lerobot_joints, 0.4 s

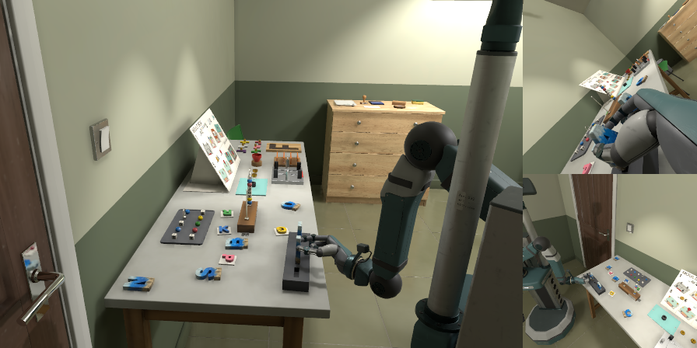R joints -92 52 126 -89 90, 10 571 84, -62 78 2, 78 62 1, 14, tips 15 27 124, 15 67 126, 6 45 62. Torso joints 574. Base. Camera -726 -16 635, 66 67 -35, 72 -70 2
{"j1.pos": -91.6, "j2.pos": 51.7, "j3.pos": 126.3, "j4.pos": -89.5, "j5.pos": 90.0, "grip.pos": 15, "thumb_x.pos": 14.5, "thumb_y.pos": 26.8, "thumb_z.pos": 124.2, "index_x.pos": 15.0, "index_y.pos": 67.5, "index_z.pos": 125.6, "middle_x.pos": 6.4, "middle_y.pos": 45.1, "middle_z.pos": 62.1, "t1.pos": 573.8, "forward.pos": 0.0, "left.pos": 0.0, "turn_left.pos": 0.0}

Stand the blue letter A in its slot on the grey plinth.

{"j1.pos": -91.5, "j2.pos": 51.7, "j3.pos": 126.0, "j4.pos": -88.1, "j5.pos": 91.2, "grip.pos": 1, "thumb_x.pos": 15.7, "thumb_y.pos": 34.8, "thumb_z.pos": 123.0, "index_x.pos": 16.0, "index_y.pos": 59.1, "index_z.pos": 123.5, "middle_x.pos": 6.4, "middle_y.pos": 45.2, "middle_z.pos": 61.9, "t1.pos": 573.8, "forward.pos": -0.2, "left.pos": 0.0, "turn_left.pos": 0.0}
